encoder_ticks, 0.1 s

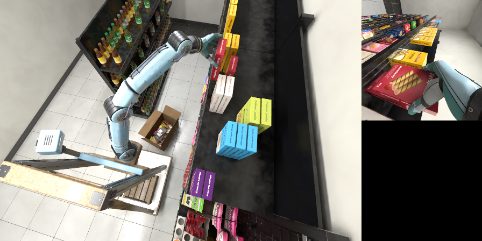R joints 38 14 -5 55 -2 49 -63, 656 -527 1802, 4 -81 -58, 100 5 1, 96, tips 15 -15 122, 21 105 125, 4 102 126, -12 102 122, -28 115 94. Torso joints 896. Camera 47 -499 2352, 38 10 -92, 24 -97 -1
2477,2206,1996,2668,2027,2603,1328,96,15,-15,122,21,105,125,4,102,126,-12,102,122,-28,115,94,896

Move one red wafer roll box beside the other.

2484,2216,1997,2658,2034,2601,1321,88,11,-3,123,20,95,127,6,93,126,-13,99,122,-28,115,94,896
